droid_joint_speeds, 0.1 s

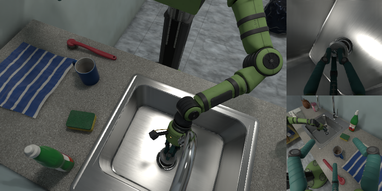R joints 42 68 -2 119 -70 75 -38, 446 -219 1246, 48 73 -50, 87 -31 39, 102. L joints 53 47 -72 86 -139 58 24, 604 288 837, 51 7 -86, -31 -91 -26, 20. Torso joints 772. Camera 767 259 1572, -41 -23 -89, -50 87 1

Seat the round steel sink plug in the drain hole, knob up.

[0.02, -0.01, -0.02, 0.00, -0.01, 0.00, 0.01, 0.00, 0.00, 0.00, 0.00, -0.01, 0.01, -0.01, -0.01, 0.88, 0.000]
